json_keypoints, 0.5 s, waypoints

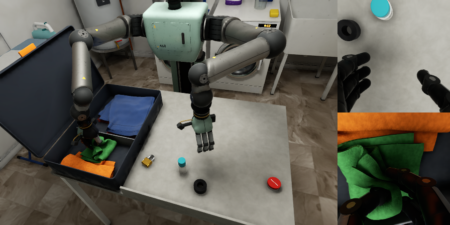R 655 -262 63, -1 -14 -99, -4 -99 14, 4, tips 0 -10 144, 23 -3 145, 0 12 147, -23 -1 145. L 567 250 144, 4 1 -100, -87 -49 -4, 71, tips 0 45 145, 23 -43 147, 0 -43 147, -23 -44 147. Base. Camera 1099 368 853, -65 -30 -70, -32 94 -10
{"right": {"points": [656.2, -245.0, 182.1, 655.7, -250.2, 61.6, 654.7, -274.2, 65.1], "thumb": [0.0, -10.1, 144.2], "index": [23.0, -2.6, 144.8], "middle": [0.0, 12.0, 147.5], "ring": [-23.0, -1.5, 145.4]}, "left": {"points": [561.6, 248.9, 263.6, 527.1, 228.1, 141.8, 606.4, 272.9, 145.7], "thumb": [0.0, 45.4, 145.1], "index": [23.0, -43.3, 146.7], "middle": [0.0, -43.5, 146.8], "ring": [-23.0, -43.5, 146.6]}, "base": [0.0, 0.0, 0.000]}

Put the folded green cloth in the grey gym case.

{"right": {"points": [656.2, -252.7, 176.1, 655.6, -257.8, 55.8, 654.7, -277.6, 58.3], "thumb": [0.0, 14.5, 130.0], "index": [23.0, -12.6, 139.2], "middle": [0.0, -4.7, 140.7], "ring": [-23.0, -12.1, 139.6]}, "left": {"points": [561.6, 249.1, 263.6, 526.7, 227.9, 141.8, 606.8, 273.2, 145.7], "thumb": [0.0, 46.0, 145.0], "index": [23.0, -43.7, 146.7], "middle": [0.0, -43.9, 146.8], "ring": [-23.0, -43.9, 146.7]}}
